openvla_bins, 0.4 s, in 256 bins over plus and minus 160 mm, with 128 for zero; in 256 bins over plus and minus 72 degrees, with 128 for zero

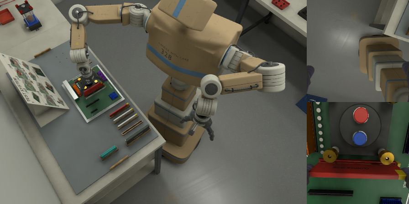R -368 -89 1535, 1 47 88, 80 -53 27, 126, tips 0 -73 145, 0 70 146. L 189 121 1098, 1 47 88, -84 -48 26, 126, tips 0 75 146, 0 -74 147. Base. Camera 1388, 0 -47 -88

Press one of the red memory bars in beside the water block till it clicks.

128 131 134 128 128 128 226 128 129 128 128 128 128 128 128 128 128 128 128 255 128 128 128 128 128 128 128 128 128
